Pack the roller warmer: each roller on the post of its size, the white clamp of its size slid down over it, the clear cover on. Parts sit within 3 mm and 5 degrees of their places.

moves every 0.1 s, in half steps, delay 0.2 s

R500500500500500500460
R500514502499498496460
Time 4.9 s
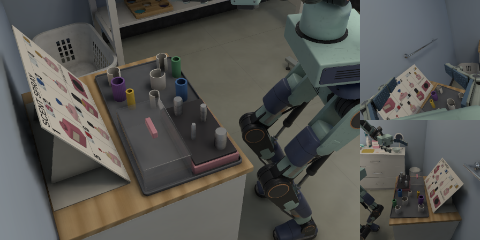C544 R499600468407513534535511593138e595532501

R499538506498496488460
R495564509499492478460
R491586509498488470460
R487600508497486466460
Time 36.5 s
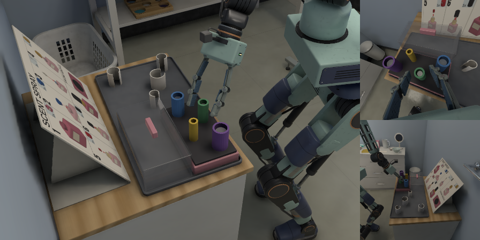C544 R511675449466581452418499557060e574540482

R488438518500506500500
R475436536500510500500
R459458558500514500500
R447486574500518500500
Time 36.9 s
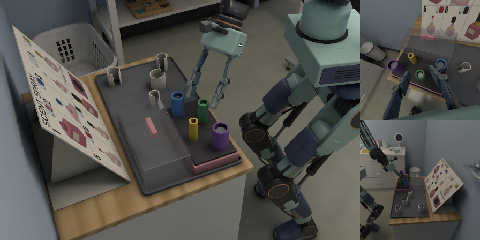C544 R510667451465581452419499558060e580536492

R442500581498522500500
R442500581498524500500
R441500583500524502500
R443504582500524502500
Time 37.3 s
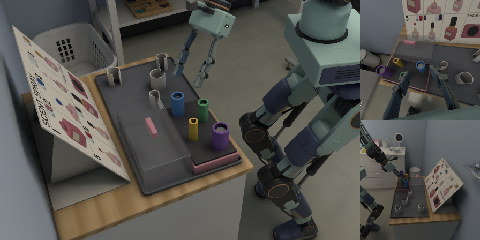C544 R500661465459580457427500568060e581535497

R444510580500524500500
R444518580500524500500e450520474
R449538571500522502500
R460556560500520502500
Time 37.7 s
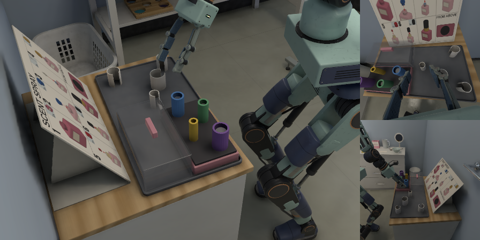C544 R488662483452580464440500580060e574537496

R473562540500516502500
R486554518500510502500
R497532505500506500500
hold
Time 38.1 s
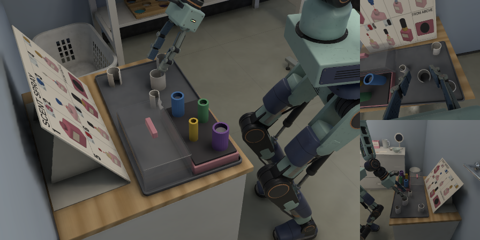C544 R479673496447580471452500588060e558545489

R502500500
hold
R500506500
R500526500
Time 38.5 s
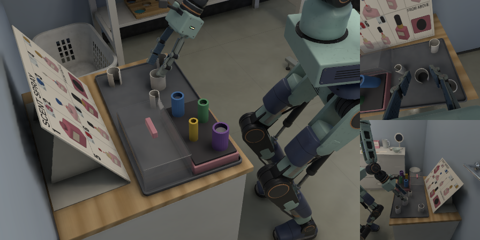C544 R479677497446579472455501589060e554548487

R500548500
R498550500
R500538500
R500518500
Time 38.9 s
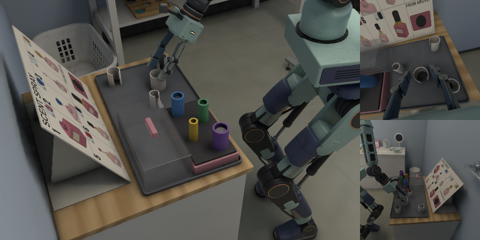C544 R479682497446580472455500589060e549551484

hold
hold
hold
R500500500500500500483
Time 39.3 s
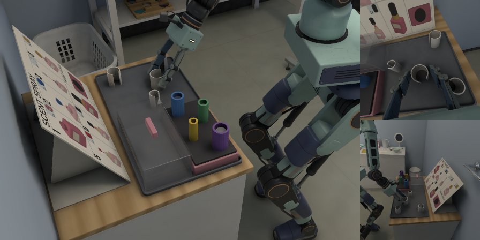C544 R478687497446580472455500589060e545556482

hold
hold
hold
R500488500
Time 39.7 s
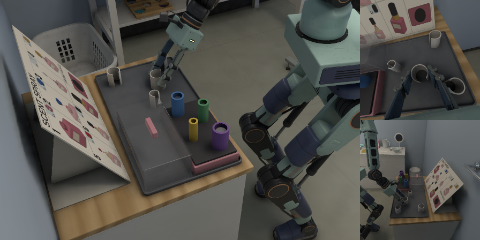C544 R478687497446580472455500589046e545556482

R500466500
R503440494500498500497
R510418485500492500497e577440530
R520414467500488500497e591438534
